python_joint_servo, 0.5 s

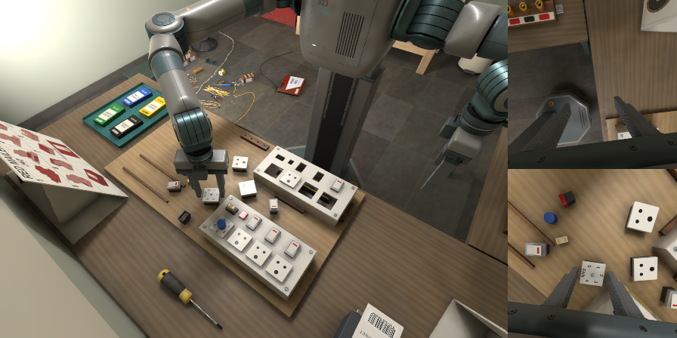R joints 88 17 -96 78 -91 83 -155, 684 -62 54, 0 0 -100, -58 82 0, 57. L joints 128 85 -121 139 98 -93 -37, 363 417 167, 0 0 -100, 100 0 0, 90. Torso joints 715. Base. Camera 950 320 727, -48 -39 -79, -60 80 -3
right.servo_j([1.528, 0.305, -1.681, 1.358, -1.586, 1.443, -2.703])
right.gripper.move(0.057)
left.servo_j([2.241, 1.486, -2.106, 2.422, 1.703, -1.618, -0.645])
left.gripper.move(0.090)
torso.move(0.715)
base.move(0.000, 0.000, 0.000)

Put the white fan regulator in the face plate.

right.servo_j([1.521, 0.306, -1.686, 1.361, -1.597, 1.434, -2.699])
